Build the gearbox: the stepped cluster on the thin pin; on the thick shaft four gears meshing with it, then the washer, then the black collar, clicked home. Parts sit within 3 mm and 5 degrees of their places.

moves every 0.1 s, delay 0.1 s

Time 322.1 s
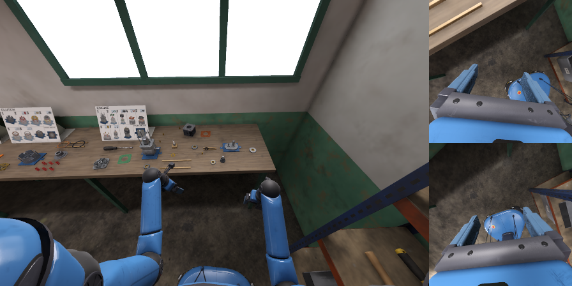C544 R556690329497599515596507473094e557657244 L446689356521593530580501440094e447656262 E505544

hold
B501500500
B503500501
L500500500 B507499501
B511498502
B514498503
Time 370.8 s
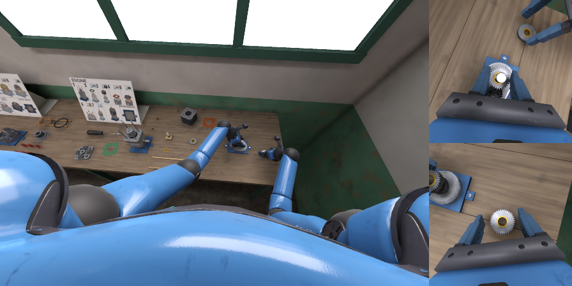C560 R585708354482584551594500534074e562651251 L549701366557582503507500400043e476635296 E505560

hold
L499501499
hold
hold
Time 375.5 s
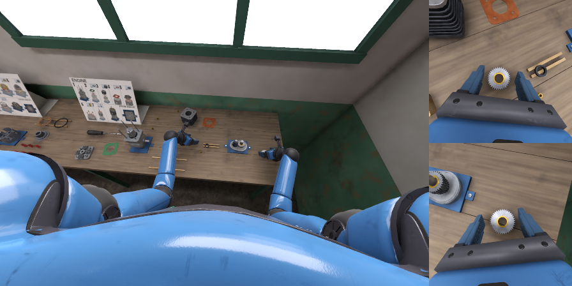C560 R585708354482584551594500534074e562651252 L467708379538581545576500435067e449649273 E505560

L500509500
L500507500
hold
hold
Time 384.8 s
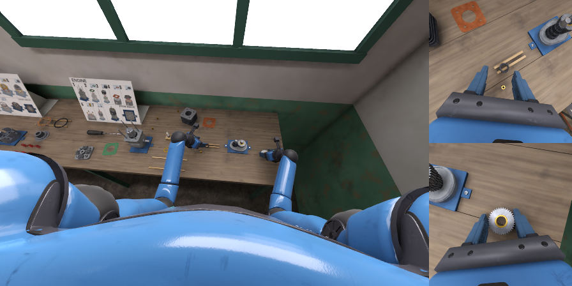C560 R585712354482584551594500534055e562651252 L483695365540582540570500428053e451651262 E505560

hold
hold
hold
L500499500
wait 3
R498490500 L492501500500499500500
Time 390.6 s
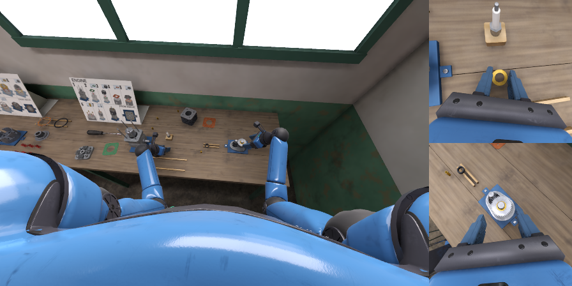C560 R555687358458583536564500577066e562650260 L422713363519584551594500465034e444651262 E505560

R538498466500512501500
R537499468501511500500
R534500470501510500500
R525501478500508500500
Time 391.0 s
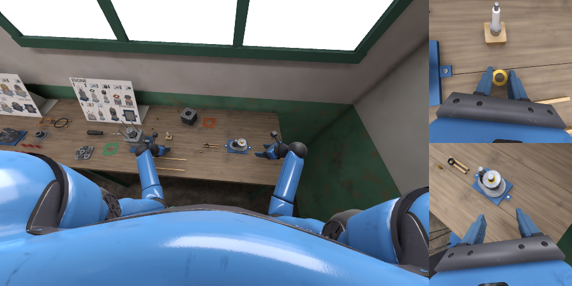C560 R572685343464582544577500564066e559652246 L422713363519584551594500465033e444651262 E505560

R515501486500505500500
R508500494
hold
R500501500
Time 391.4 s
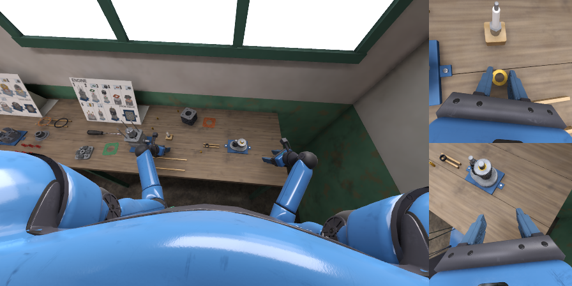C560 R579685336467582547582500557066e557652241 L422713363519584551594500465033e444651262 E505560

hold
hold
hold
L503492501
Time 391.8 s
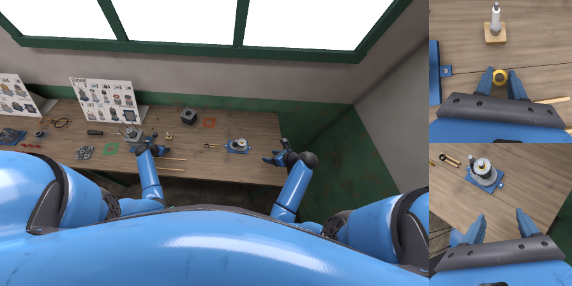C560 R579685336467582547582500557066e557652241 L422713363519584551594500465033e444651262 E505560

L508483501500501500500
L522478502500504500500
L538479502500506500500
L547481501500507500500
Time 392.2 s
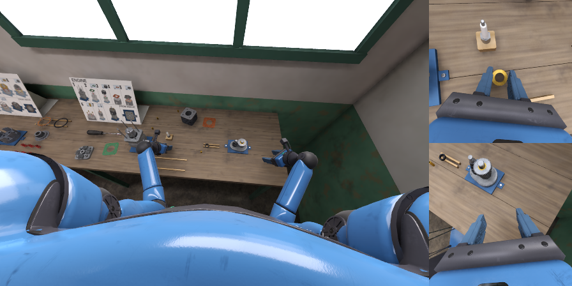C561 R580685336467582547582500557066e557652241 L430705363521584550592500461033e446651260 E505560

L551484501500508499500
L552487502500509499500
L552489503501509499500
L552489502501509499500
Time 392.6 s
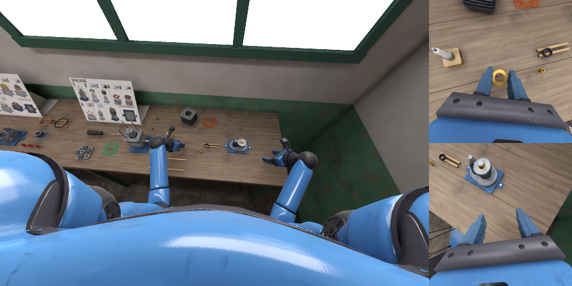C560 R579685336467582547582500557066e557652241 L452699364527584547587500450033e448652257 E505560

L552489502500508500500
L552489502500508500500
L552488502500509499500
L552488502500509499500
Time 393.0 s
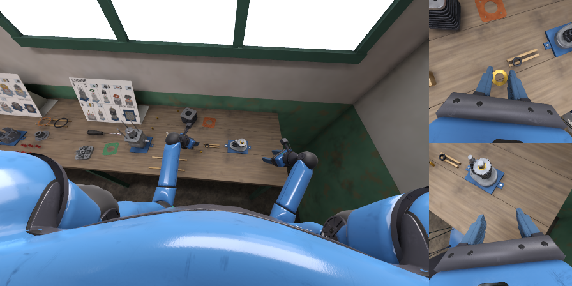C560 R579685336467582547582500557066e557652241 L476694365532584544580501440033e450651259 E505560

L552489501500508499500
L552489502500508499500
L552489502500509500500
L552489501500509500500
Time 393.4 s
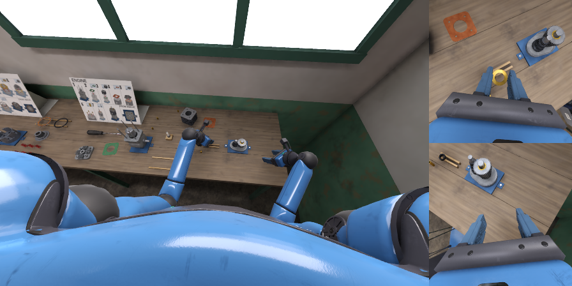C560 R579685336467582547582500557066e557652241 L499689365538584539571500430033e454651265 E505560

L552489501500509499500
L552490502500508499500
L552491502500508500500
L552493501500509500500
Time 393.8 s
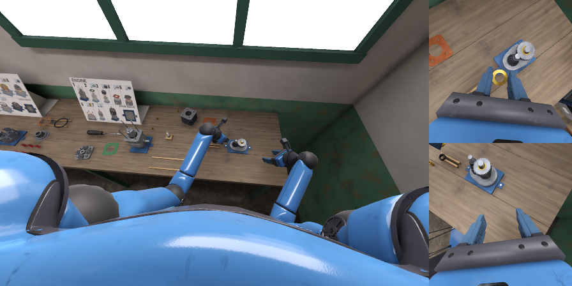C560 R579685336467582547582500557066e557652241 L523685366543584534562500421033e461648274 E505560

L551496501500509499500
L547505501500507499500
L540513501500506500500
L524516501500504500500
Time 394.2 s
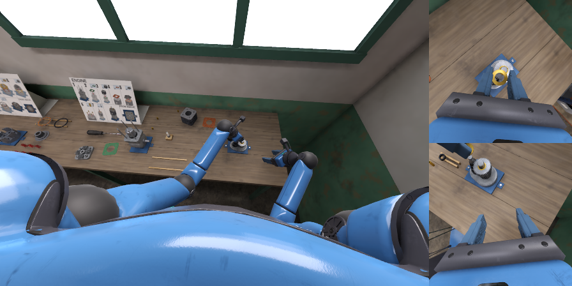C560 R579686336467582547582500557066e557652241 L544686366547584528552500414033e471643283 E505560

L508515501
L500510500
hold
hold
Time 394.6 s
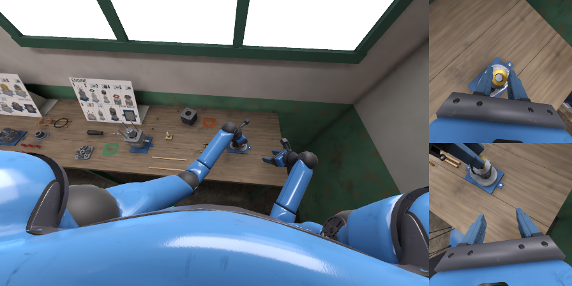C561 R579686336467582547582500557066e557652241 L549691366547584527549500413033e475641285 E505560

hold
hold
hold
L500502500
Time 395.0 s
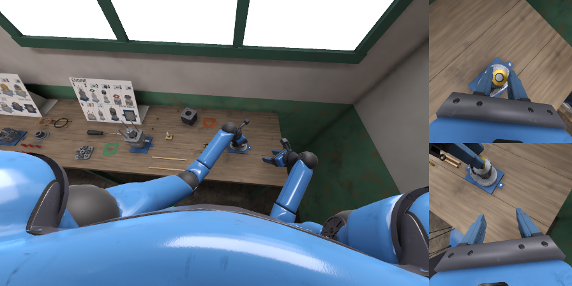C560 R579686336467582547582500557066e557652241 L549691366547584527550500413033e474641285 E505560

L499504500
L499505499
L499505499
L500505500
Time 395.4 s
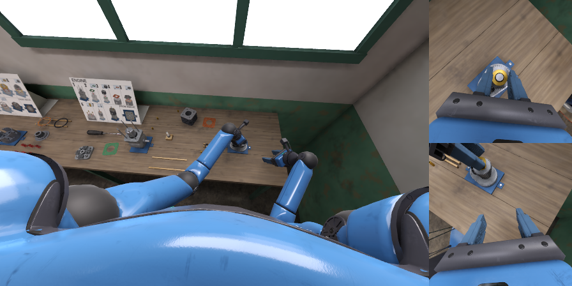C560 R579685336467582547582500557066e557652241 L548693366547584527550500413033e474641285 E505560

L500505500
L500506500
L500505500
hold
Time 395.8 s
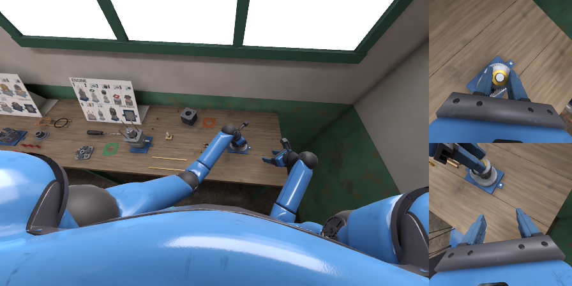C560 R579686336467582547582500557066e557652241 L548695366547584527550500413033e474641286 E505560

hold
L500500500500501500511
hold
hold
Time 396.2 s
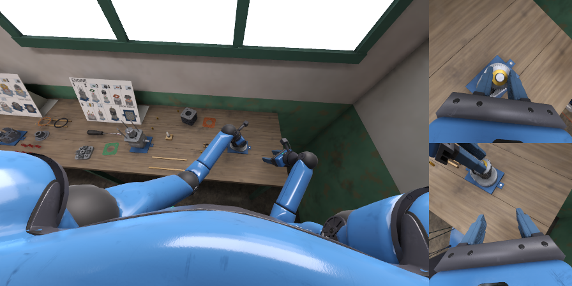C560 R579685336467582547582500557066e557652241 L549696366548584526549500413033e475641286 E505560

hold
hold
hold
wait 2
L498490500
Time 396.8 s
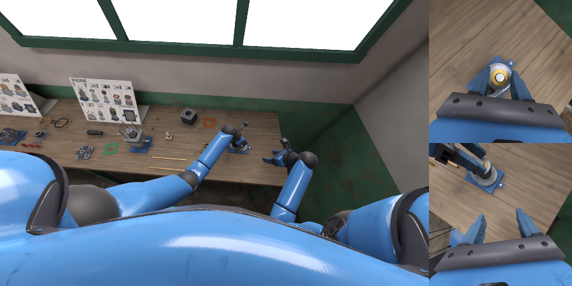C560 R579685336467582547582500557066e557652241 L549696367548584526549500413044e475641286 E505560

L494482500500499500503
L477483500501498499500
L458490501501497499500
L448497501500496499500
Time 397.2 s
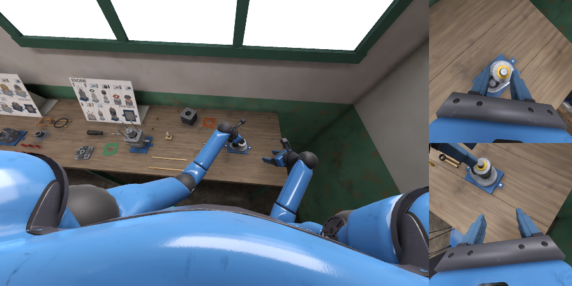C561 R579686336467582547582500557066e557652241 L541689367548583528551500414046e471643283 E505560

L446502502500496499500
L445506502501496499500
L446510502501496499500
L448513502501497499500
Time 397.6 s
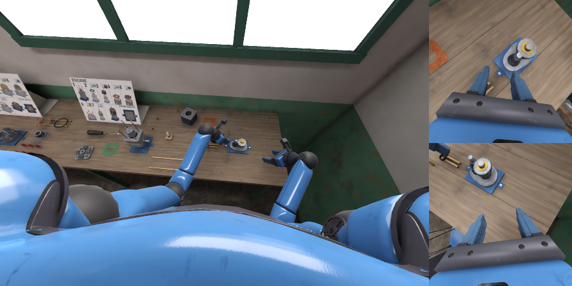C560 R580685336467582547582500557066e557652241 L517691368547582532556500417047e461648276 E505560

L450516502501497499500
L455523501501496499500
L464528501
L478526501500498500500
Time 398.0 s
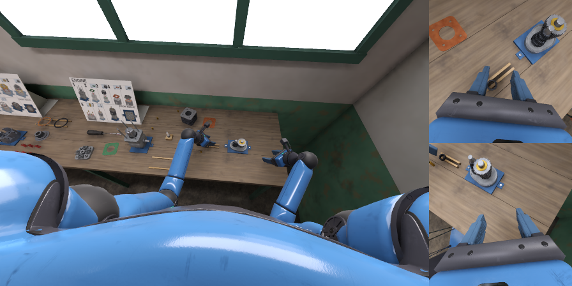C560 R579685336467582547582500557066e557652241 L496700368547581535560500420047e454650270 E505560

L492519500
L499510500
L501503500
hold
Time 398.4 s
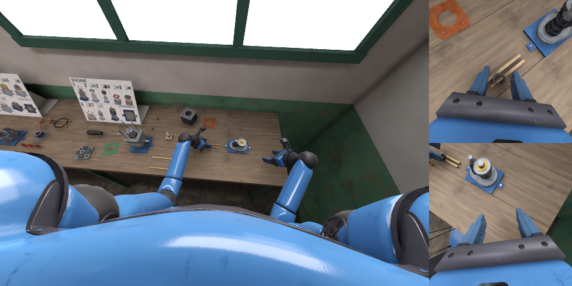C561 R579686336467582547582500557066e557652241 L492707369547581536561500421047e452650269 E505560

hold
hold
L500503500
L500506500
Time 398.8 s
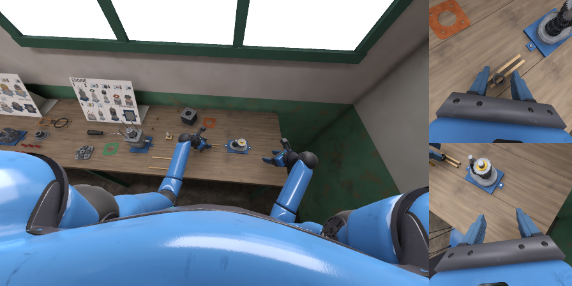C560 R579685336467582547582500557066e557652241 L492707369547581536561500421047e453650269 E505560

L501506500
L501505500
L500503500
hold
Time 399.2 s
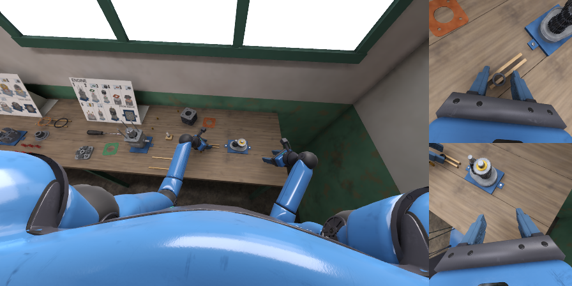C560 R579686336467582547582500557066e557652241 L493710369547581536561500421047e453650269 E505560

hold
L500499500500500500460
L500499500500500500460
L500500500500500500460
L500500500500500500460
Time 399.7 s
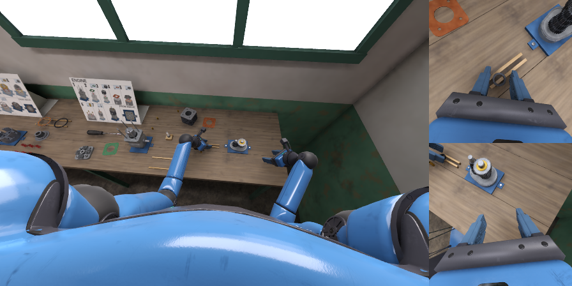C560 R579686336467582547582500557066e557652241 L493709369547581536561500421035e453650270 E505560

L500500500500500500471
hold
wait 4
L501492499
L505483499
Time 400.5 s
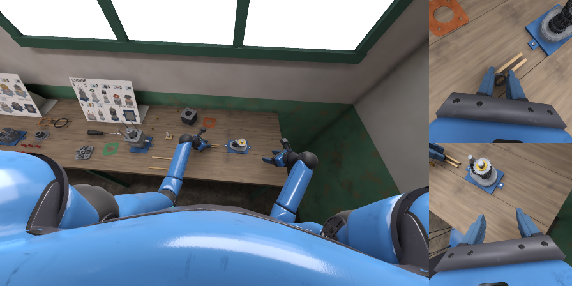C560 R579686336467582547582500557066e557652241 L493709369547581536561500421028e453650270 E505560

L517478499500502500500
L529475499500503500500
L537475500500503500500
L542477500500503500500
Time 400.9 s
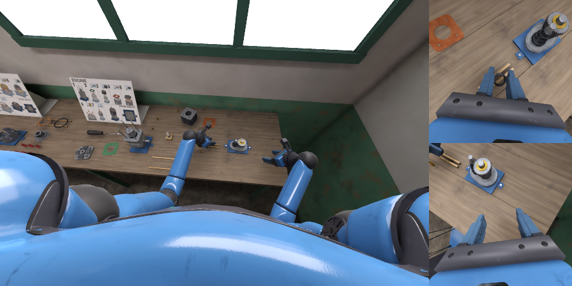C560 R579685336467582547582500557066e557652241 L502699368547581535559500419028e454650270 E505560

L544480499500503500500
L544480499500503500500
L544482498500503499500
L545483498500503499500
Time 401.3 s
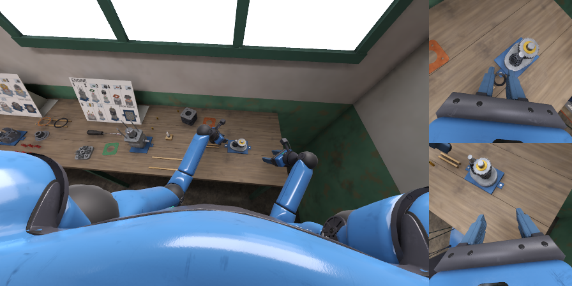C560 R579686336467582547582500557066e557652241 L521690368549581533555500417028e460648275 E505560

L546485499500504500500
L546490499500504500500
L541499499500503500500
L534508499500502500500
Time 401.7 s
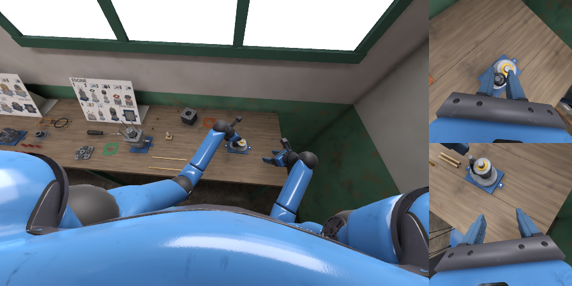C560 R579685336467582547582500557066e557652241 L542685367550581530551500414028e469644282 E505560

L520513499
L506513499
L500508500
hold
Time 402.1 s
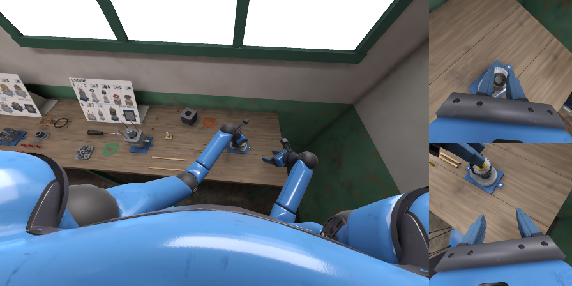C560 R579686336467582547582500557066e557652241 L549690367551581529550500413028e473642284 E505560

hold
hold
hold
L500501499500501500500
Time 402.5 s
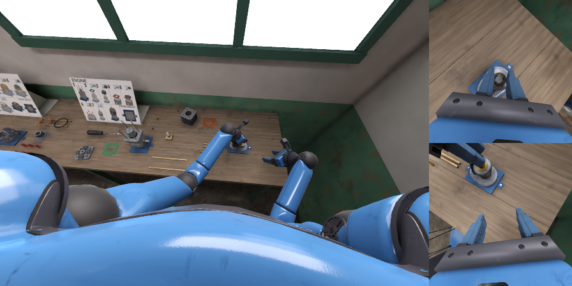C560 R579686336467582547582500557066e557652241 L549690367551581529550500413028e473642285 E505560

L500503500
L499504500
L500504500
L500505500
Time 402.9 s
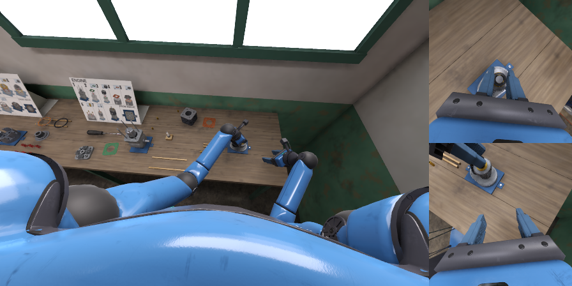C560 R579685336467582547582500557066e557652241 L549692367551581529549500413028e474642285 E505560

L500505500
L499506500
L499505500
L500505500
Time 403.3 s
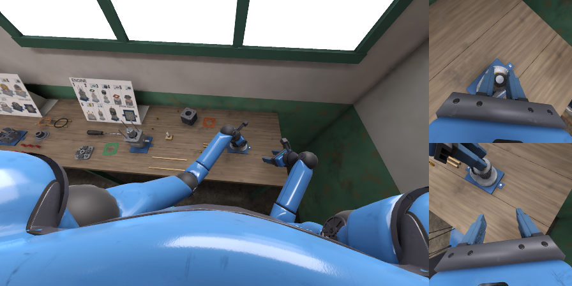C560 R579686336467582547582500557066e557652241 L549694367551581529549500413028e473642285 E505560

L499507500
L499510500
L499512500
L499514500
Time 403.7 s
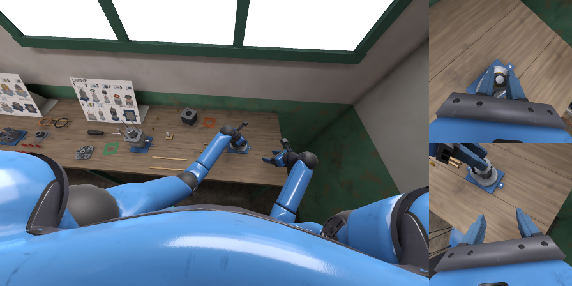C560 R580685336467582547582499557066e557652242 L550694368552580530549500413028e474642286 E505560

L499516500499500501500
L499518500
L499500501
hold
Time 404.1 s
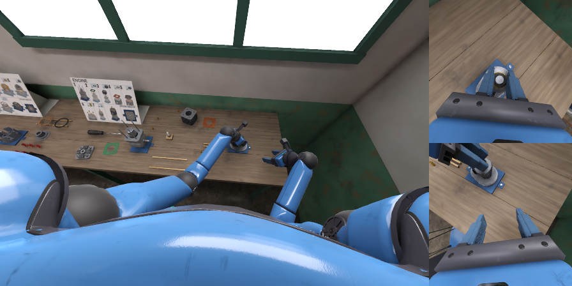C560 R580685336467582547582499557066e558652242 L550695368553580530549500413028e474642286 E505560

hold
hold
L500500501501500499500
hold
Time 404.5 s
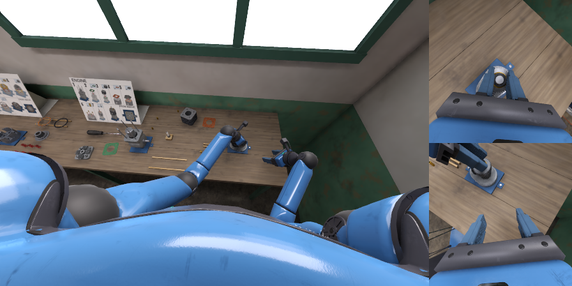C560 R579685336467582547582500557066e557652241 L550695367552581529549500413028e474642285 E505560

L499499500500500501500
L498497500
L499494500
L499492500
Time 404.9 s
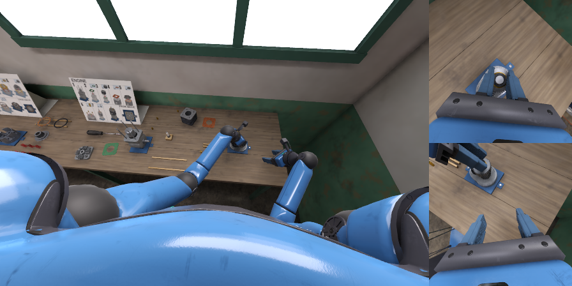C561 R579686335467582547582500557066e557652241 L549695367551581529549500413028e473642284 E505560

L499499499
hold
hold
hold
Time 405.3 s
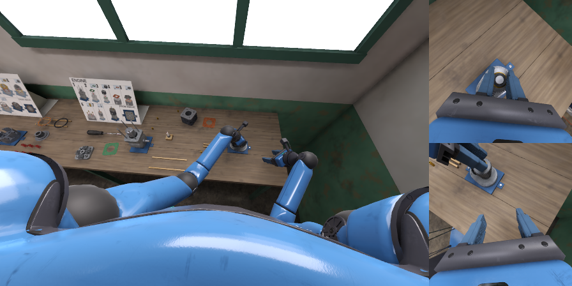C560 R579685336467582547582500557066e557652241 L550695367551581529549500413028e474642285 E505560

hold
hold
L498499500500500500511
hold
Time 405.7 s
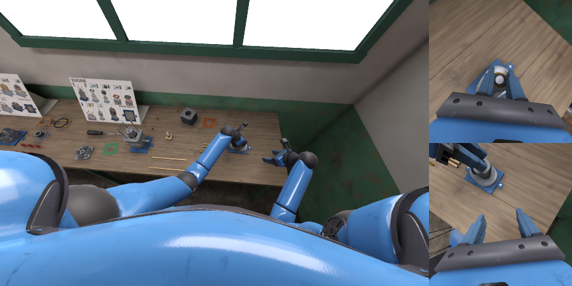C561 R579686336467582547582500557066e557652241 L549695367551581529549500413028e473642284 E505560

hold
hold
hold
hold
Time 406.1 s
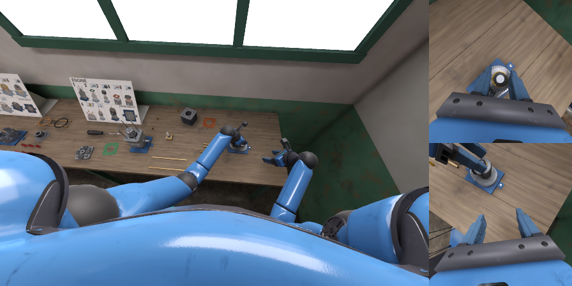C560 R579685336467582547582500557066e557652241 L549695367551581529549500413039e473642285 E505560

hold
hold
hold
L500491499
L497482497500500500536
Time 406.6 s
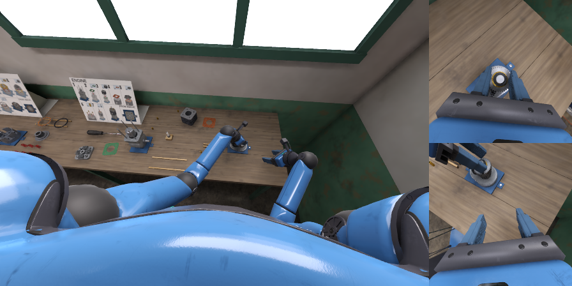C560 R579686336467582547582500557066e557652241 L549694367551581529549500413039e473642284 E505560

L489476491
L480472484
L473472477499500501500
L470474474
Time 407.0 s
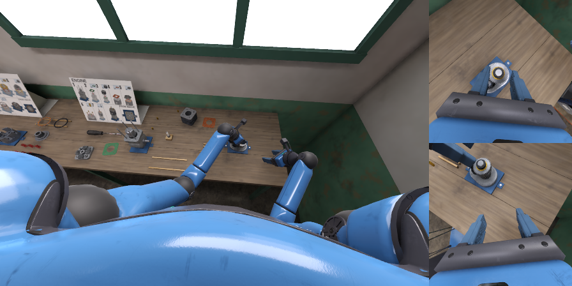C561 R579686336467582547582500557066e557652241 L544685363551581529549500413051e469645280 E505560

L470478475
L473482477
L480487483499501501500
L488492490
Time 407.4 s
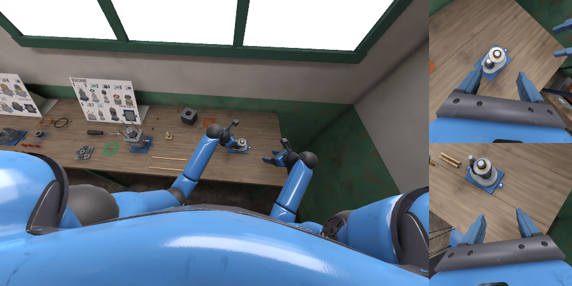C560 R579685336467582547582500557066e557652241 L532674352551581529549500413075e462649270 E505560

L494497495
L498500498
hold
hold
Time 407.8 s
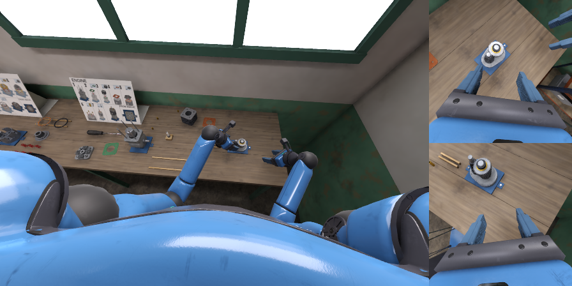C560 R579686336467582547582500557066e557652241 L528672349550582528549500413075e460650268 E505560

hold
hold
hold
hold
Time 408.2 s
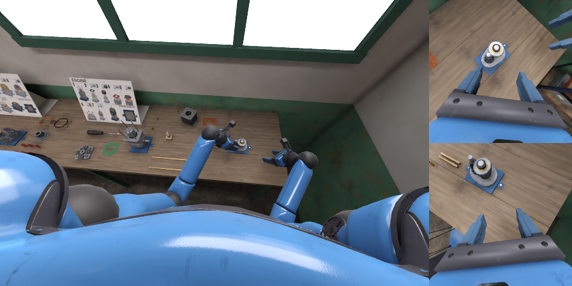C560 R579685336467582547582500557066e557652241 L528672349550582528549500413075e460650268 E505560

hold
hold
hold
hold
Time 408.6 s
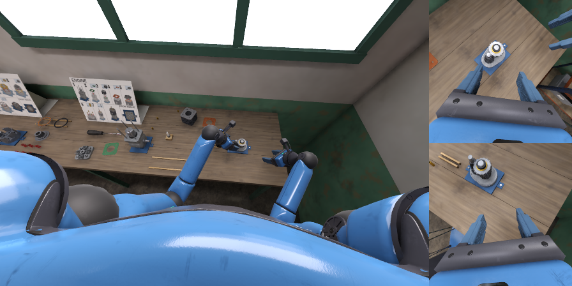C560 R579686336467582547582500557066e557652241 L528672349550582528549500413075e460650268 E505560

done
